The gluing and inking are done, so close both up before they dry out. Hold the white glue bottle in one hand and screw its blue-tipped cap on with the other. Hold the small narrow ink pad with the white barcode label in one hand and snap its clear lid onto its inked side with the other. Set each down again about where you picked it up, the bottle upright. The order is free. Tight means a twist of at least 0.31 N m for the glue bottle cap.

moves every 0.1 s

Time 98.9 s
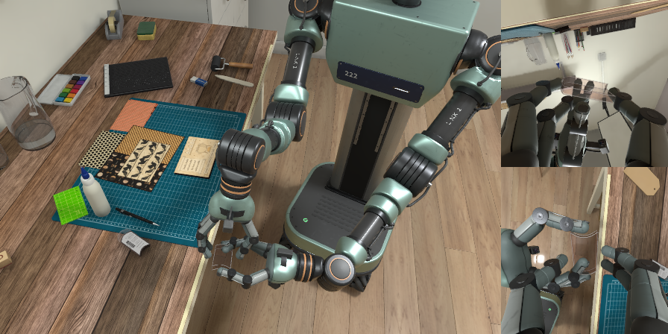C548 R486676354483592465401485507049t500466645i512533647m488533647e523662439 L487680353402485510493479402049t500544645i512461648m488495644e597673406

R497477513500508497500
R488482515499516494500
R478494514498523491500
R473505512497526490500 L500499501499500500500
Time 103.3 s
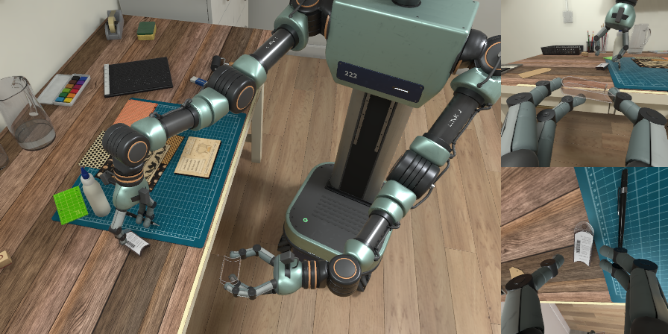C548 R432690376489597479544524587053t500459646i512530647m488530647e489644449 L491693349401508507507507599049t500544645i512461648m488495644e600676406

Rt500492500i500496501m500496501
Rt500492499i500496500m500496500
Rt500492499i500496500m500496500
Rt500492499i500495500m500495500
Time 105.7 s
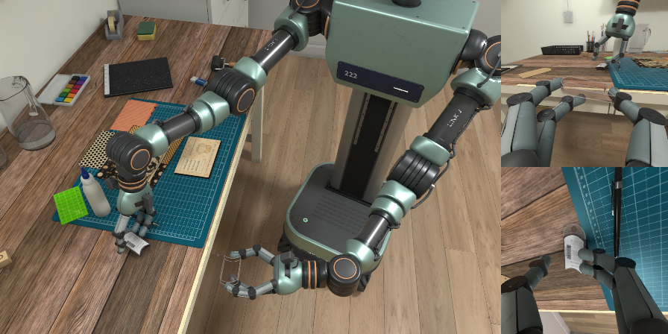C548 R433696378491598481546521586039t500442646i512499639m488499639e489647450 L491693349401508507507507599049t500544645i512461648m488495644e600676406

hold
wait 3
Rt500490500i500495495m500495495
hold
Rt500490499
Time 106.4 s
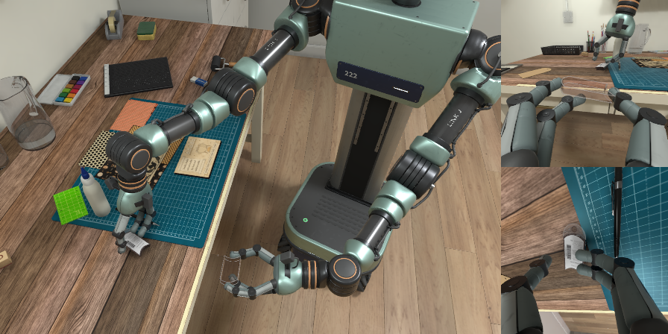C548 R433696378491598481546521586038t500439646i512495636m488495636e489647450 L491693349401508507507507599049t500544645i512461648m488495644e600676406

Rt500494500
Ri500499500
hold
hold
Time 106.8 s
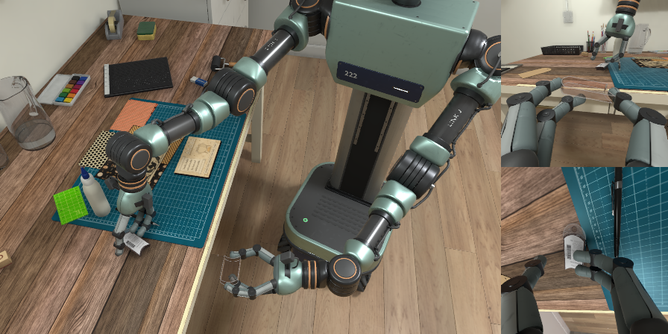C548 R433696378491598481546521586043t500433646i512493635m488493634e489647450 L491693349401508507507507599049t500544645i512461648m488495644e600676406

Rt500502500
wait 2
R504501505502501499500t500498500
R506503508504502498500t500497500
R507505508504502498500
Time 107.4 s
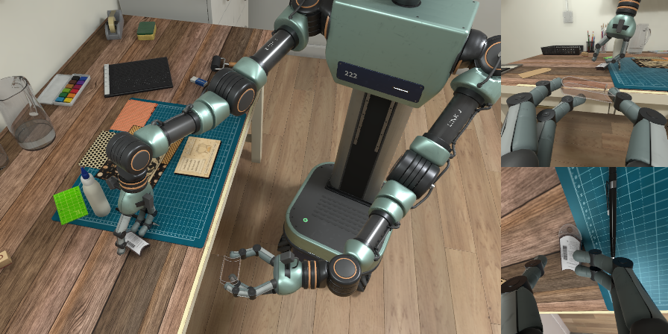C548 R433697379492598483547519586042t500434646i512493635m488493634e489647450 L491693349401508507507507599049t500544645i512461648m488495644e600676406

R506506507503501499500
R504508505
R502507502
R500505500
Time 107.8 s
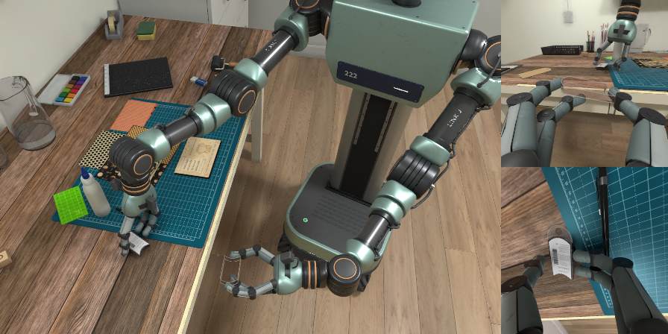C548 R435701381493599487548515586044t500432646i512493635m488493634e490648450 L491693349401508507507507599049t500544645i512461648m488495644e600676406

R500502499
R500500499
hold
hold
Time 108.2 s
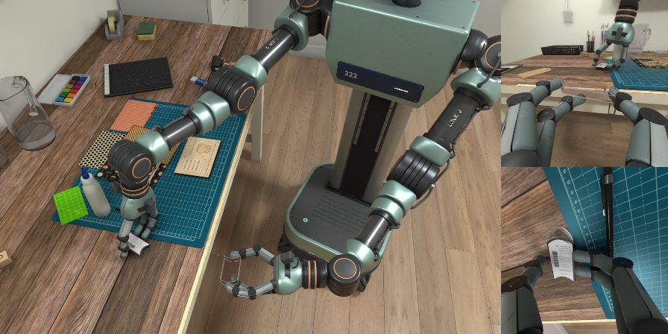C548 R434702380493599487548515586044t500432646i512493635m488493634e490645449 L491693349401508507507507599049t500544645i512461648m488495644e600676406

hold
R502500502497498502500
R501501502495496504500
R500502502496497503500
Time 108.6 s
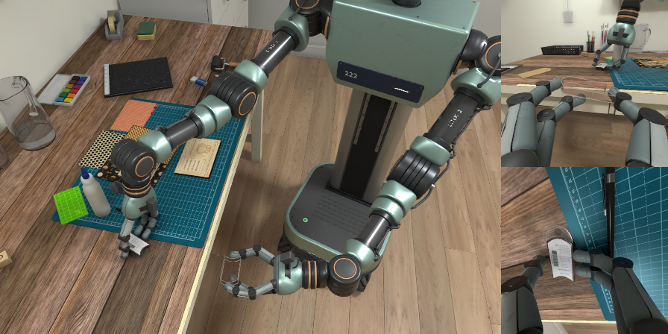C548 R434702380491598483545519587044t500432646i512493635m488493634e490652451 L491693349401508507508507599049t500544645i512461648m488495644e600676406

hold
hold
hold
Rt500504500
Rt500506501
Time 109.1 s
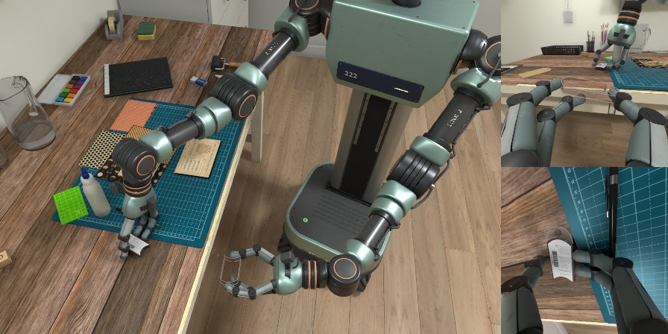C548 R434702380490598481544521587044t500432646i512493635m488493634e490653452 L491693349401508507507507599049t500544645i512461648m488495644e600676406

Rt500506501
Rt500506501
Rt500505501
Rt500505500
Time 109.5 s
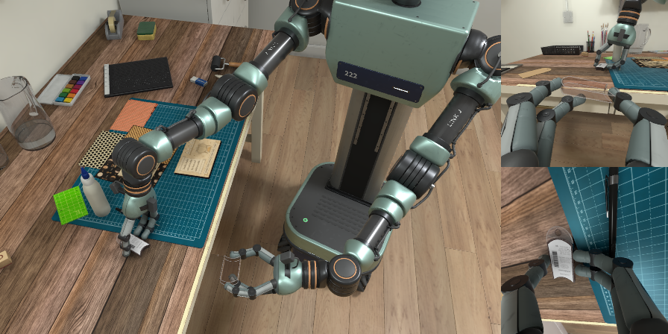C548 R433702380490598481544521587036t500440647i512493635m488493634e490653452 L491693349401508507507507599049t500544645i512461648m488495644e600676406

Rt500504500
Rt500505500
Rt500507500i500500499
Rt500509501i500499499
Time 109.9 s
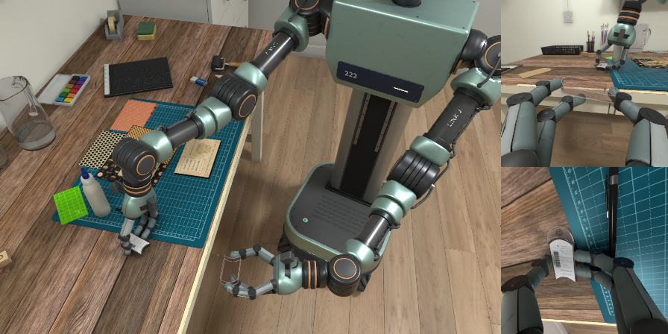C548 R433702380490598481544521587033t500444647i512494635m488494634e490653452 L491693349401508507507507599049t500544645i512461648m488495644e600676406

Rt500510501i500498498
Rt500511501i500497498m500498500
R502498502t500511501i500495497
R502492502
R502485501500499500500
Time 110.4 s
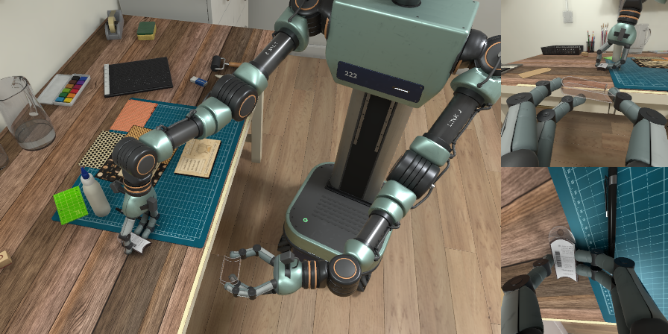C548 R434702380490598481544521587032t500446647i512495635m488495636e490653452 L491693349401508507507507599049t500544645i512461648m488495644e600676406

R506479498500495500500
R511478496500489500500
R517482492501482501500
R519488491501477501500
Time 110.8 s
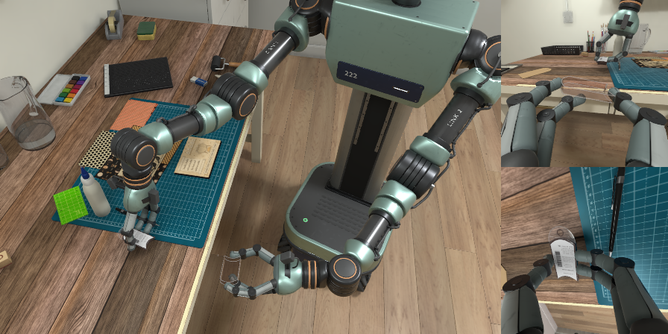C548 R437694378493598481531521593031t500446647i512495635m488495636e491651451 L491693349401508507507507599049t500544645i512461648m488495644e600676406

R519493491501478500500
R516495493500482500500
R510496496500490500500
hold
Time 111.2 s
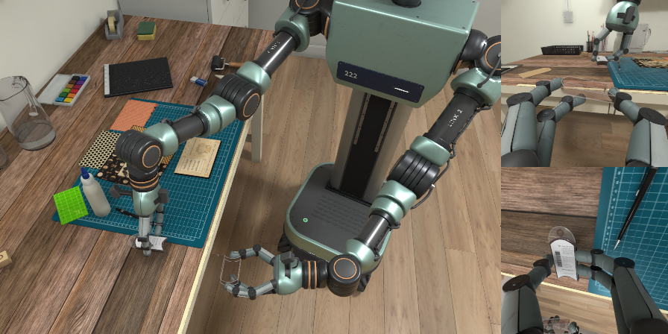C548 R443692374497598480507520598031t500446647i512495635m488495636e492650449 L491693349401508507507507599049t500544645i512461648m488495644e600676406

hold
hold
R507497499500494501500 L502499503500500501500
R514495497500487501500 L503498505501501501500
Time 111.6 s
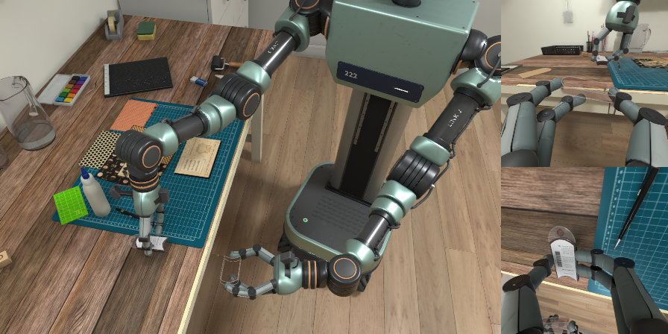C548 R443692374498598480506520598031t500446647i512495635m488495636e493650449 L491693349401508507507507599049t500544645i512461648m488495644e600676407

R521493494500480501500 L504498507501502501500
R524492492500476501500 L505498507501502502500
R527492492501473502500 L505499508502502502500
R527491491500472502500 L505499508502502502500
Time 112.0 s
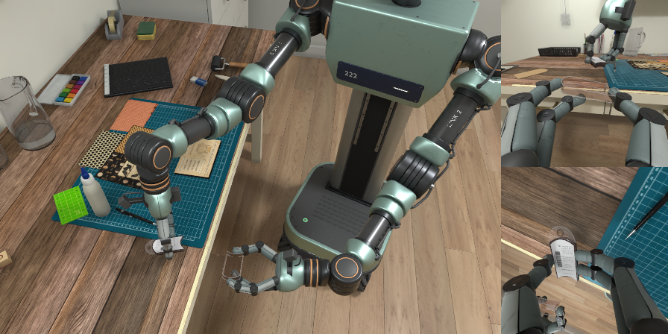C548 R452690371502598480476520595031t500446647i512495635m488495636e496650446 L492693352401505509510505599049t500544645i512461648m488495644e601678408

R527491491499472501500 L504497507502502502500
R527491491499472501500 L504498506502502502500
R528491492499472501500 L503499506501502501500
R528490491498471501500 L503499505
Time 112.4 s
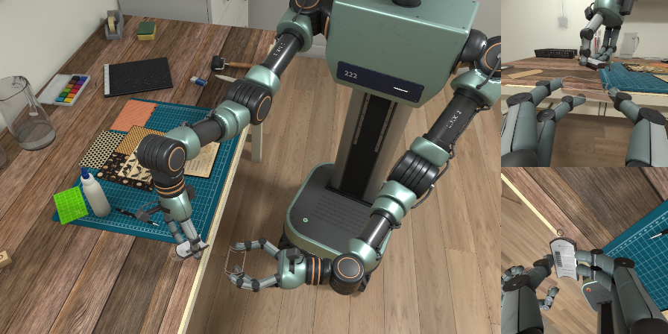C548 R463687367507598482440519578031t500446647i512495635m488495636e500649443 L493693354401503512512503599049t500544645i512461648m488495644e602679409

R527491491498472501500
R527491491497472501500
R527492492497472500500 L501498501
R526491492497473500500
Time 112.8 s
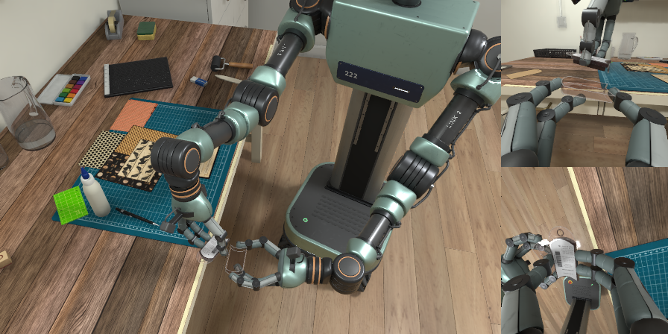C548 R475683363514597483412521542031t500446647i512495635m488495636e504647440 L494693355401503513513503599049t500544645i512461648m488495644e602680409

R525492492497475501500
R522495493496478501500
R516503494497483500500
R510510495498490500500
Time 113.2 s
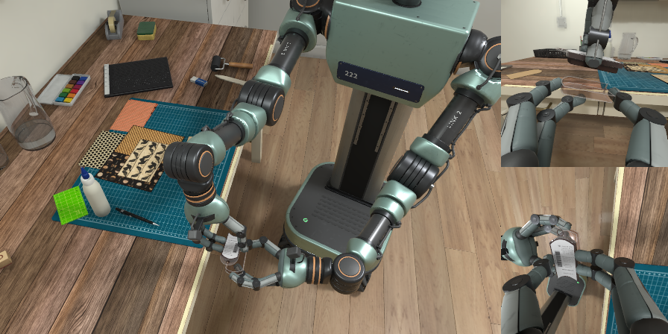C548 R484682359519597484403521511031t500446647i512495635m488495636e507646438 L494693355401503513513503599049t500544645i512461648m488495644e602680409

R505513497499495500500
R502512499
R501506500
hold
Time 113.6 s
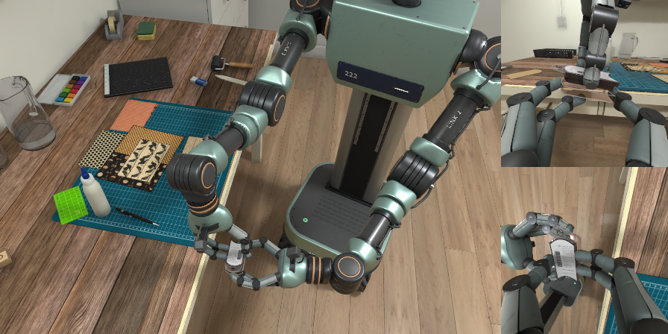C548 R485687358520597484402521507031t500446647i512495635m488495636e508646438 L494693355401503513513503599049t500544645i512461648m488495644e602680409

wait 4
R500499502
hold
hold
R501499501
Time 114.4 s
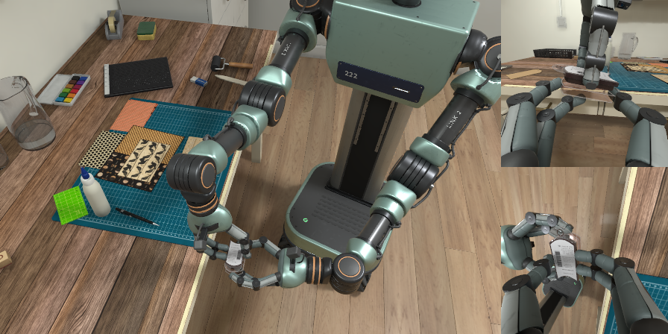C548 R485687358520597484402521507031t500446647i512495635m488495636e508646438 L494693355401503513513503599049t500544645i512461648m488495644e602680409

hold
R501499501
R501500501
R502502501
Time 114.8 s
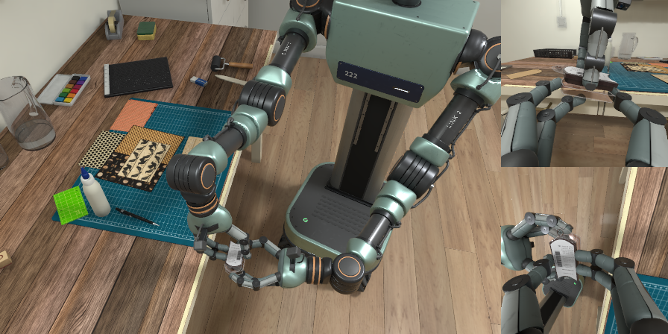C548 R485687357520597484402521507031t500446647i512495635m488495636e508646438 L494693355401503513513503599049t500544645i512461648m488495644e602680409

R502503501
R501503501
R501502501
R501502501
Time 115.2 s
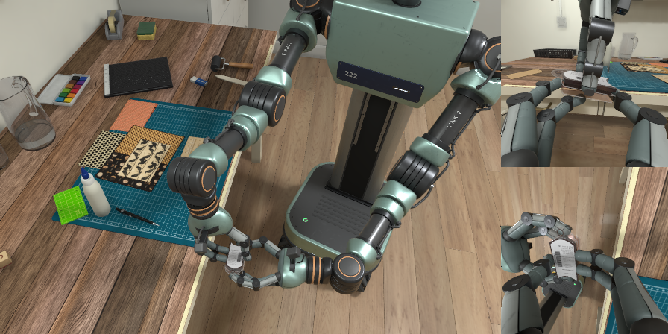C548 R485689357520597484402521507031t500446647i512495635m488495636e508646438 L494693355401503513513503599049t500544645i512461648m488495644e602680409

hold
R501501501
hold
hold
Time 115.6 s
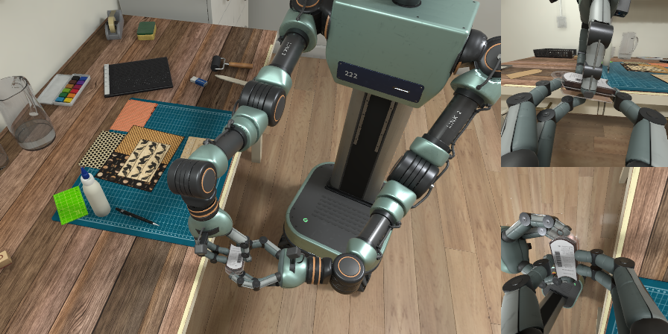C548 R485689357520597484402521507031t500446647i512495635m488495636e508646438 L494693355401503513513503599049t500544645i512461648m488495644e602680409

hold
Rt500491498i500499500m500497497
Rt500490498m500496497
Rt500490498m500495496
Rt500493499i500501501m500496497
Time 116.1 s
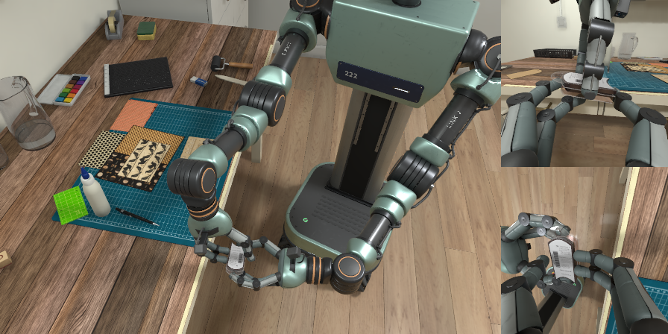C548 R485689357520597484402521507038t500437646i512494635m488492634e508646438 L494693355401503513513503599049t500544645i512461648m488495644e602680409

Rt500497500
Rt500498500i500501500m500499499
Rt500498500m500501501
Rm500502503
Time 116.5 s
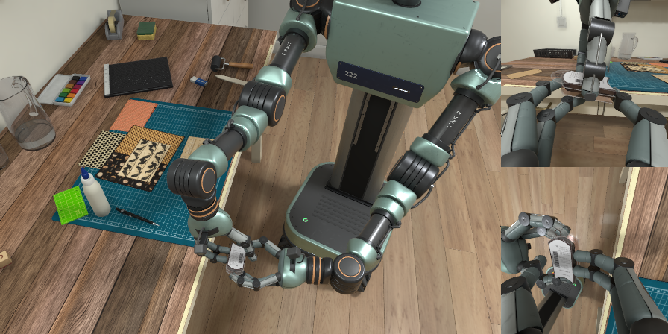C548 R485689357520597484402521507043t500433645i512494635m488492633e508646438 L494693355401503513513503599049t500544645i512461648m488495644e602680409

Rm500503503
Rt500497500m500504503
Rt500496499m500503502
hold
